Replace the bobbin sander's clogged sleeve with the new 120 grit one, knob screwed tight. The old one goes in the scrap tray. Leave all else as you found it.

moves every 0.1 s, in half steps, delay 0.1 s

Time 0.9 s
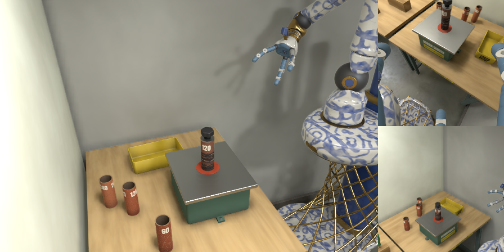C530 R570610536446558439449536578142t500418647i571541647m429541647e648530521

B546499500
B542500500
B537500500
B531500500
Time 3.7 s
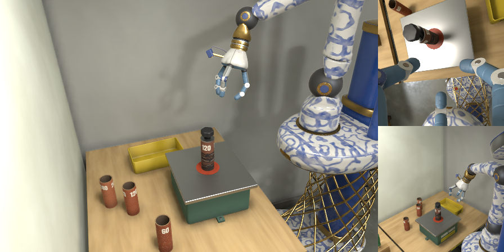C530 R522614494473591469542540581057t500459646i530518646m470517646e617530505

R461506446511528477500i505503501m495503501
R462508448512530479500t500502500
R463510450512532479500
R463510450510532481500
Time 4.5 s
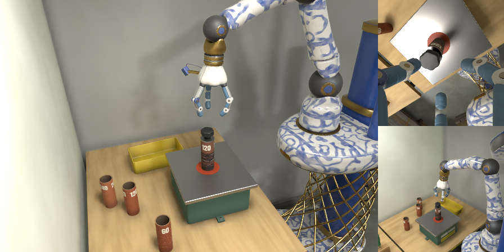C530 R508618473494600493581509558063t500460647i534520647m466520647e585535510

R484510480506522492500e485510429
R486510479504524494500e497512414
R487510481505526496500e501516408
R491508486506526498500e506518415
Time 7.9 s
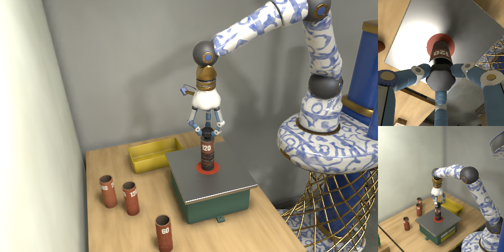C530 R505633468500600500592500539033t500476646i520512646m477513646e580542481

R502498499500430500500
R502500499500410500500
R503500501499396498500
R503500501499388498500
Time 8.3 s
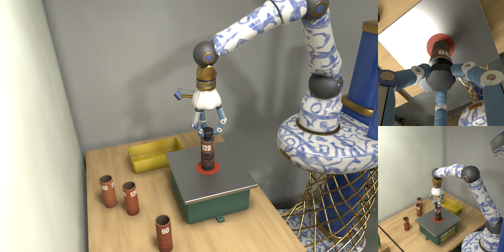C530 R505633467500600500563500577033t500476646i520512646m477514646e579541484

R503500501500386500500
R503500501500388500500
R503500503500388500500
R501500504500386500500
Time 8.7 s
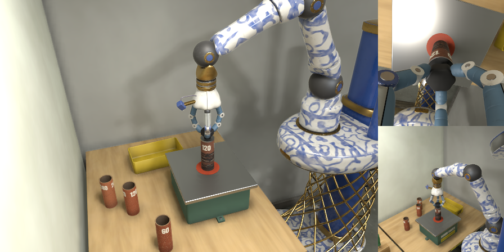C530 R505633467500600500488500599033t500476646i521511646m477514646e578541488

R501500504500386500500m536477474
R501500504501388497500
R501500504502388499500
R499500504500388500500
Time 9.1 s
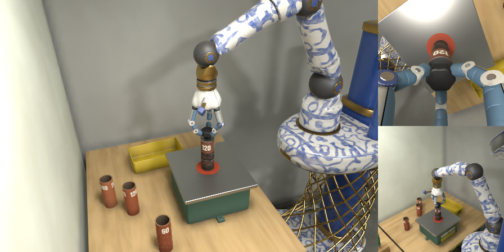C530 R505633467500600500419500559033t500476646i521511646m477513646e577540491

R499500504500386500500
R499500504500386500500
R499500504500386500500
R497500503500388500500
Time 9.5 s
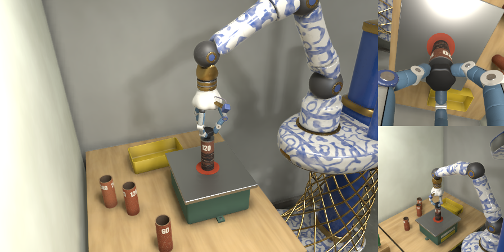C530 R505633467500600500402500482033t500476646i521511646m477513646e576540494

R497500503500388500500
R497500503500388500500m535476474
R497500503500386500500
R496500501500388500500
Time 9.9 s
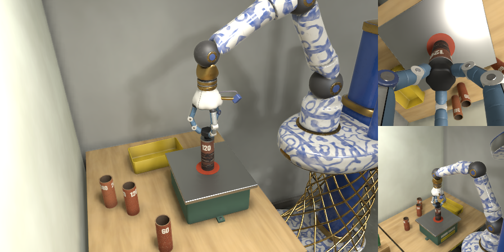C530 R506633467500600500445500416033t500476646i521511646m477513646e575540497

R496500501500388500500
R496500501500386500500
R496500499500388500500
R496500499500388500500
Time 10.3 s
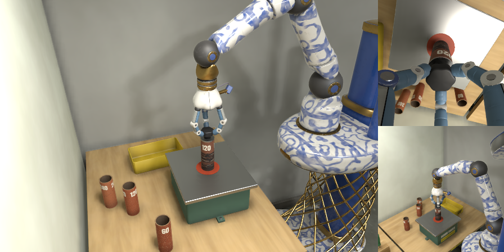C530 R506633468500600500523500403033t500476646i520512646m477513646e573540501

R497500499500386500500
R497500497500388500500
R497500497500386500500
R499500496500386500500
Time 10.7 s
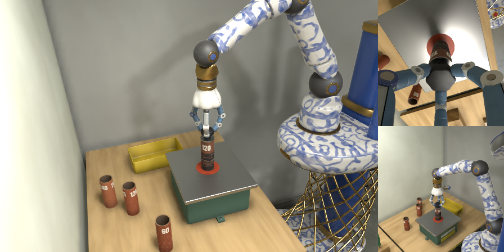C530 R505633468500600500586500450033t500476646i520512646m477513646e572541504

R499500496499394498500
R499500496499432498500
R501500497498472501500
R501500497
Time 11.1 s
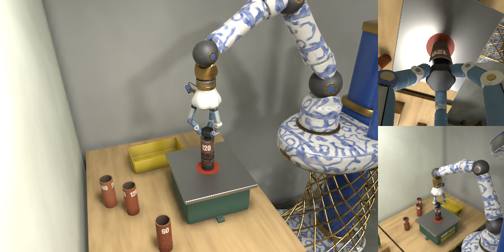C530 R505633468501600500599499516033t500476646i520512646m477513646e570541507

R501500496500500500500
hold
hold
Rt500525487i472483481m528481482
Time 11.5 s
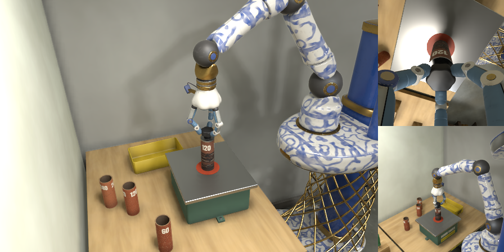C530 R505632468500600500598500519034t500476646i521512646m477513646e570541507

Rt500509497i489494496m510493496
Rt500499500i500500501m500500501
Rt500499500i501501500m499500500
Rt500499500m499500500
Rt500499499i501501499m498501499
Rt500495500i504503500m495503500
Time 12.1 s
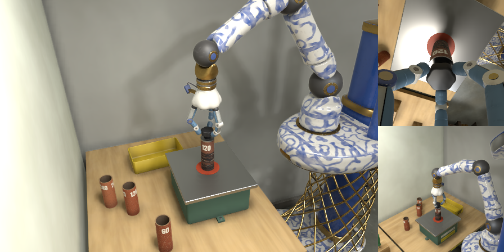C530 R505632467500600500598500519039t500473647i524513646m476514646e570541507

Rt500492500i506504500m494503500
Rt500494500i506505500m497502500
Ri503502500
R501500502500508500500
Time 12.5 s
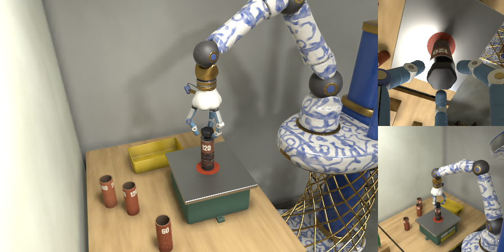C530 R505633467500600500598500519052t500466646i530517646m471517646e570541507

R501500502500546500500
R500500500500588500500
R500500500500610500500
R500498500500616500500
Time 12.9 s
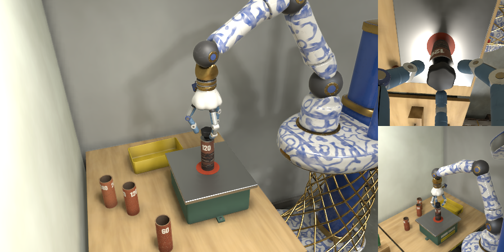C530 R505633467500600500597500476052t500466646i530517646m471517646e571541505

R500498500500616500500
R500498500500616500500
R500500500500616500500
R500500500500614500500
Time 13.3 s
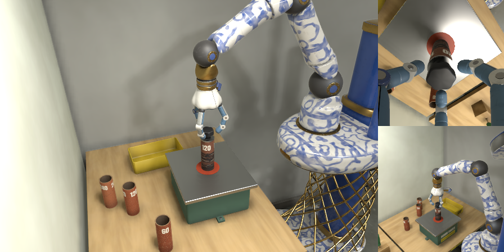C530 R505633467500600499547499412052t500466646i530517646m471517646e573540502

R500500500502614499500
R500500500502614499500
R500500500500614500500
R500500500500616500500
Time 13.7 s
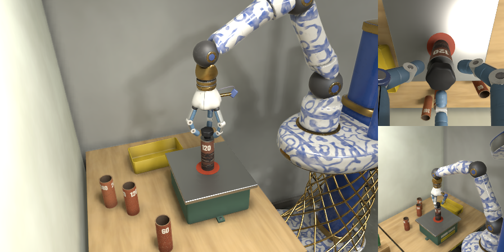C530 R505633467501600500466500406052t500466646i530517646m471517646e574540499

R501498502500616500500
R500500500501616502500
R500500500501614502500
R500498500500614500500
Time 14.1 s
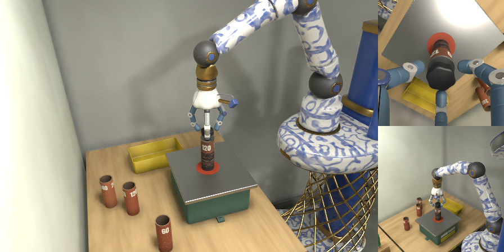C530 R505633467500600500407500463052t500466646i530517646m471517646e575540496

R498498501500614500500
R500500500500614500500
R500500500500614500500
R500500500500616500500
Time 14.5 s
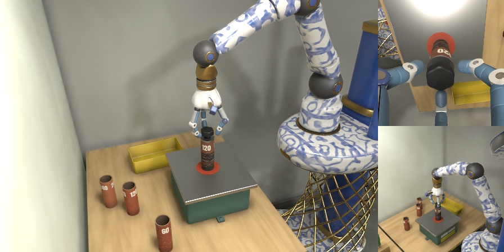C530 R505633467500600500410500543052t500466646i530517646m471517646e576540492

R500500500500616500500
R502500499500614500500
R501500502500616500500
R501500502503616501500
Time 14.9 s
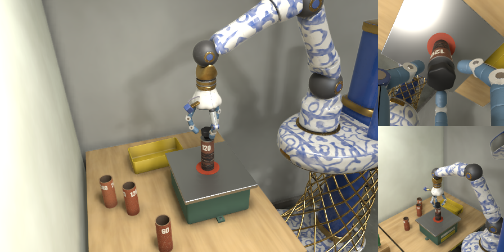C530 R505633467501600499472501596052t500466646i530517646m471517646e578540489

R500500500503614501500
R500498500500614500500
R500498500500614500500
R500500500500612500500
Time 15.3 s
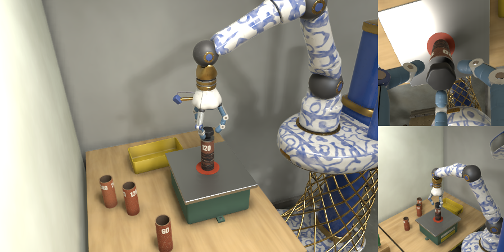C530 R505633467501600500553500585052t500466646i530517646m471517646e579541485

R500500500501592502500
R500500500500570500500
R500500500500558500500e506506481
R500500500502552499500e512516455
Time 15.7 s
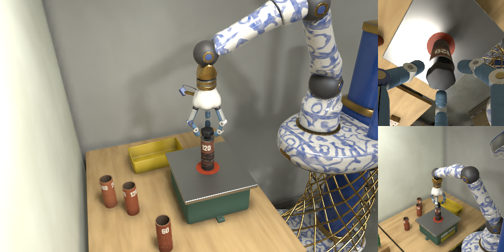C530 R505633467501600499592500538052t500466646i530517646m471517646e580542482

R500500500502534499500e512516455
R500498500500514500500
hold
hold
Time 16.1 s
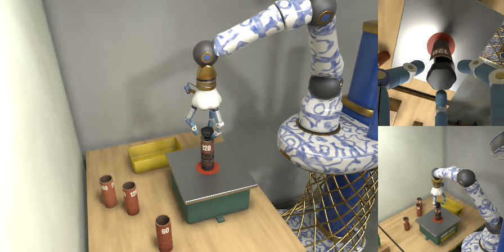C530 R505633467501600500598499518052t500466646i530517646m471517646e582544475

R501500497t500501500i498499500m501499500
Rt500504500i496498500m503498500
hold
Rt500504500i496498500m503498500
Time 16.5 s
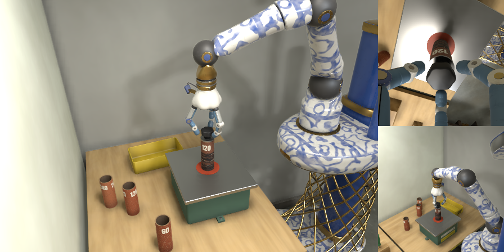C530 R505633467501600500598499518048t500468646i528516646m473516646e582544476

Rt500504500i496498500m503498500
Ri496498500
Rt500504500i496498500m503498500
Rt500504500i499499500
Rt500499501i501500500m503498501
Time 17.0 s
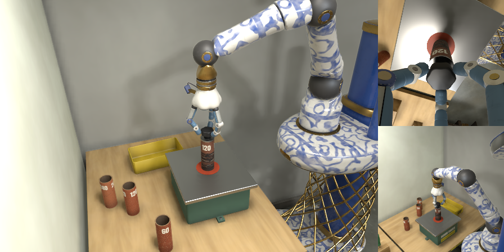C530 R505633467501600500598499518039t500473646i523514647m476514646e582544476

Rt500509496i487492494m512493495
Rt500521490i472484484m525485485
Rt500523489i471483483m527484484
R500500500500494500500
R500498500500458500500
R500498500500414500500i473484484m526486485
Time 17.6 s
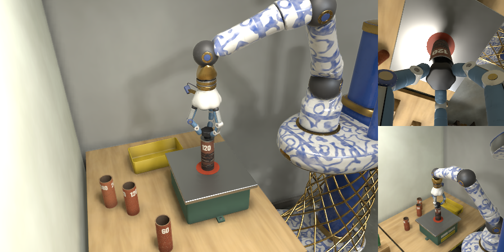C530 R505633467501600500597499523034t500474646i522513646m478512646e582544476

R500498500500390500500m526486484
R500498500500386500500t500524488i470482481m530484481
R500498500500386500500t500527486i467480477m533482478
R500498500497386499500t500530483i464478473m536480473
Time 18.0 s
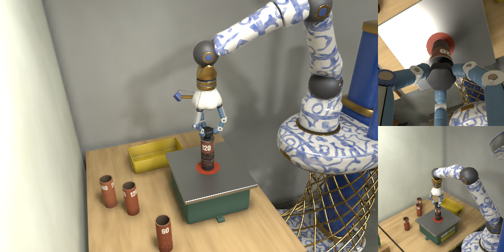C530 R505633467500600500553500585034t500475646i521513646m478512646e581542480

R500498500497384499500
R500498500500384500500
R500498500500386500500
R500498500499386498500
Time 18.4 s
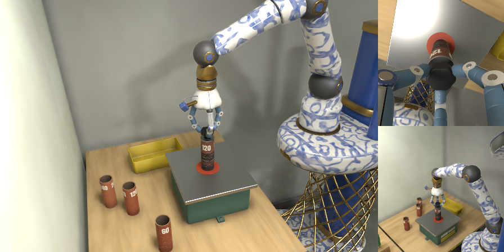C530 R505633467500600500473500596034t500475645i521513646m478512646e579541485

R500498500499384498500
R500498500498384501500
R500498500498386501500
R500498500499386498500
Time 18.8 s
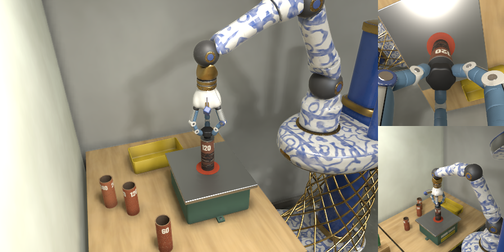C530 R505633467500600500410500544034t500475645i521513646m478512646e578540489

R500498500499384498500
R500498500500384500500m537481473
R500498500500386500500
R498498501500386500500
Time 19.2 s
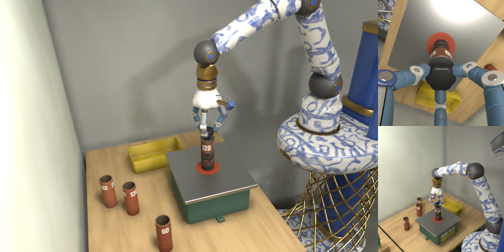C530 R505632467500600500407500463034t500475645i521513646m478512646e577540492

R498498501499384498500
R500498500500384500500
R500498500500384500500
R500498500500384500500
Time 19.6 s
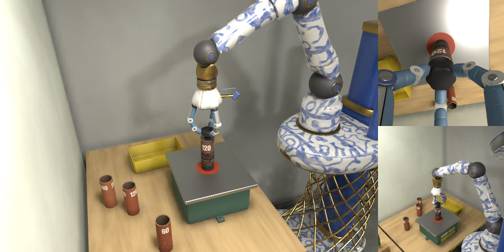C530 R505632467500600499466499406034t500475645i521513646m478512645e576540496

R498498501502386499500
R500498500502386499500
R500498500500384500500
R500496500500384500500e496500508
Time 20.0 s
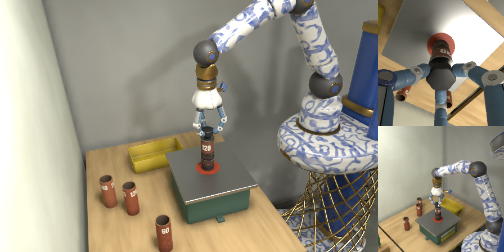C530 R505632467500600500547500412034t500475645i521513646m478512645e574540499

R500496500500384500500
R499498498500384500500t500529484i465477474m537482473
R500498500500384500500
R500496500500390500500
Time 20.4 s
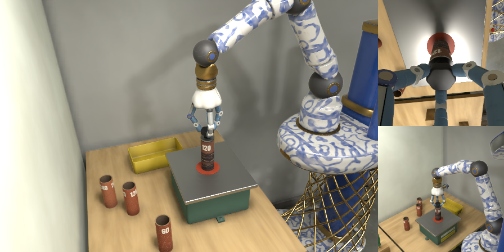C530 R505632467500600500597499476034t500475645i522512646m479513645e573540501

R500496500500428500500
R500498500500470500500
hold
Rt500528485i465479475m534481475
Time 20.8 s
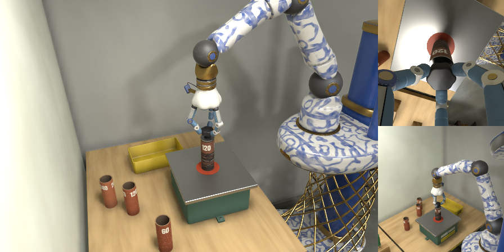C530 R505632467501600500598499519034t500475645i522512646m479513645e572541503

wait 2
R500496500t500522490i472483483m528485483
Rt500520491i473484484m526486484
hold
R500496500t500522489i471483482m528484482
Rt500525487i468482478m531482478
Rt500528485i465480475m534481475
Rt500516493i478488489m521488489
Rt500501500i498499500m502499500
Rt500499500i501500500m499500500
Rt500498500i501500500m499501500
Rt500498499i501500499m499501499
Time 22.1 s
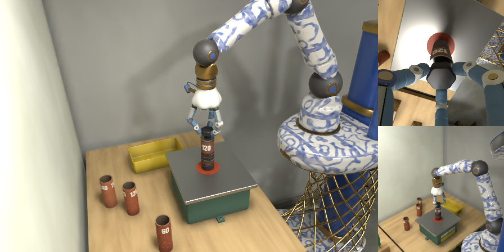C530 R505632467501600500598499519038t500473646i524513647m477514646e572541503

Rt500498499i501501499m498501499
Rt500495501i505503500m495502500
Ri505503500
Rt500496501m496502501
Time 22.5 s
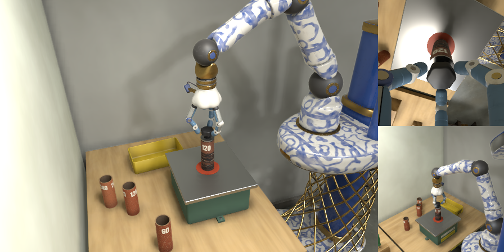C530 R505632467500600500598500519045t500469646i527515646m474516646e572541503

hold
R500500500500522500500i500501500
R500500500500566500500m499500500
R500498500500600500500
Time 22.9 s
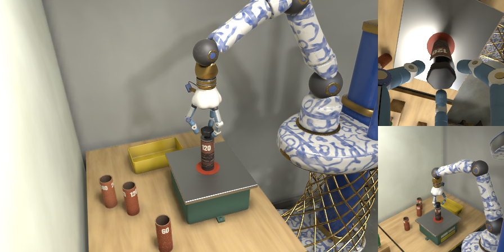C530 R505632467501600500600499507051t500466647i529517646m471517647e572541503

R500498500500612500500
R500500500500614500500
R501500502501614502500
R500500500500616500500
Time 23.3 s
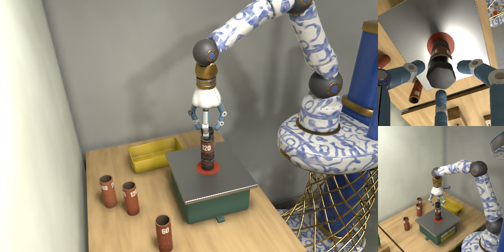C530 R505632467500600499574499432052t500466647i529517646m471517646e574540500

R500500500500616500500
R500500500500616500500
R501500502502614499500
R500500500500614500500
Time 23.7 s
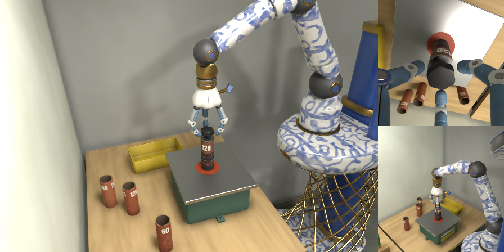C530 R505632467500600500499500400052t500466647i529517646m471517646e575540497

R500500500500616500500
R502498499500616500500
R500498500500614500500
R500500500500614500500
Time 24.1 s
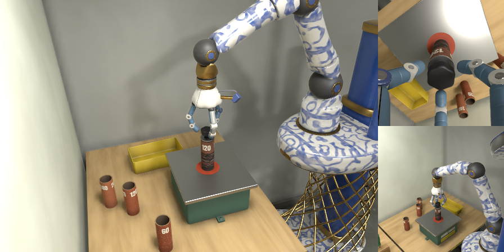C530 R505632467500600500425500434052t500466647i529517646m471517646e576540494

R500500500500614500500
R500500500500614500500
R501500502500614500500
R501500502500616500500
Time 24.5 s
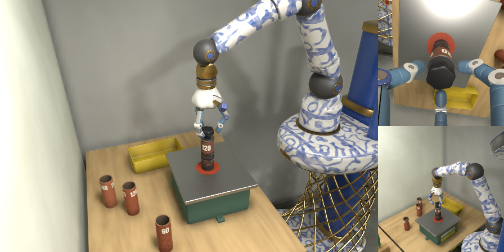C530 R505632467500600499401500511052t500466647i529517646m471517646e577540491

R500500500502616499500
R499500498502614499500
R500500500501614502500e508504476
R500500500501616502500
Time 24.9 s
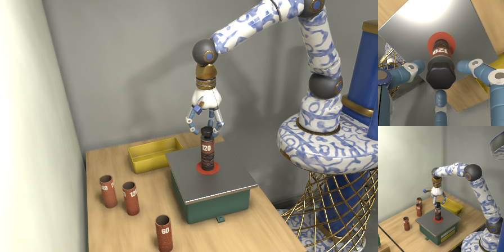C530 R505632467501600500442501581052t500466647i529517646m471517646e578541488

R500500500501616502500
R498500501500616500500
R501500502500614500500
R502500499500614500500
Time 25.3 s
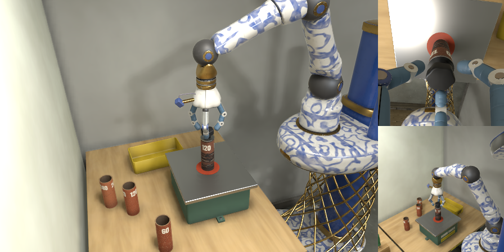C530 R505632467501600500522500597052t500466647i529517646m471517646e580542483

R502500499500614500500
R500498500502616499500
R500500500502616499500
R500500500501594502500
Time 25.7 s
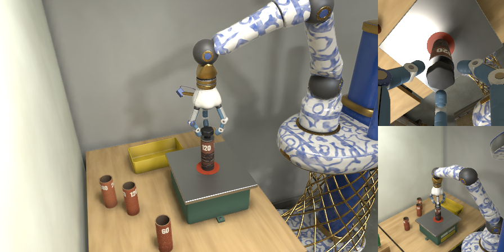C530 R505632467501600500587499549052t500466647i529517646m471517646e581543479

R501500502501550502500
hold
hold
hold
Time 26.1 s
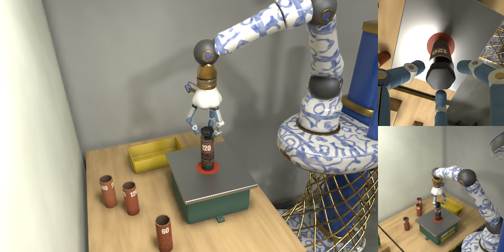C530 R505632467500600500598500518052t500466647i529517646m471517646e582544476

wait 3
R500500500
hold
hold
Rt500505500i496498500m504498500
hold
Rt500505500i496498500m504498500
Rt500505500i496498500m504498500
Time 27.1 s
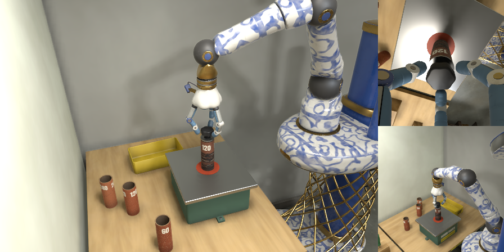C530 R505632467500600500598500518045t500470647i527516646m473516646e582544476

Rt500505500i496498500m504498500
Rt500500501i496498500m504498500
Rt500499500i499499500m500499500
Rt500512495i487492494m513492494
Rt500525488i473484484m528484484
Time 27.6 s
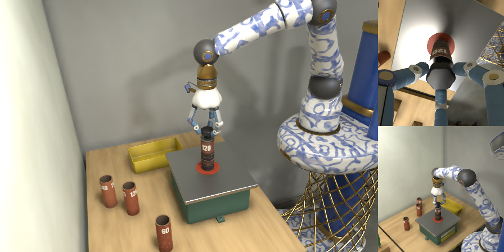C530 R505632467500600500598500518037t500473647i522513646m477513646e582544476

Rt500534481i463479472m538478472
R500500500500478500500t500532482i464479473
R500500500499436498500
R500498500499400498500i465479474
R500498500500386500500
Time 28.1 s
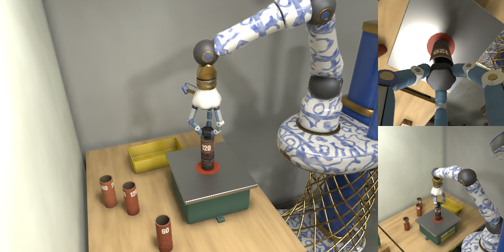C530 R505632467500600500593500538034t500476646i521513645m478513646e581543477

R502498499500384500500
R503498501500386500500
R501498502500386500500
R501498502500386500500
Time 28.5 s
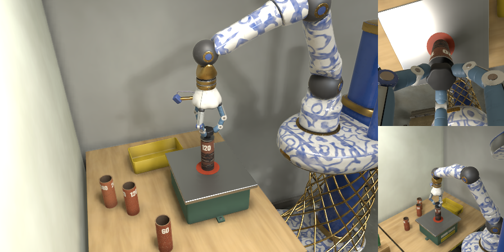C530 R505632467500600500534500594034t500476646i521513645m478513646e580542482

R501498502499384498500
R501498502499384498500
R501498502500386500500
R501498502500384500500
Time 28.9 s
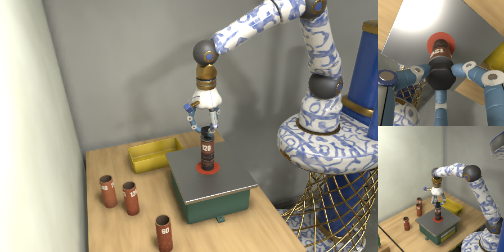C530 R505632467501600500453500588034t500476646i521513645m478513646e579541487

R501498502499384498500
R501498502499384498500
R501498502500386500500
R501498502500386500500
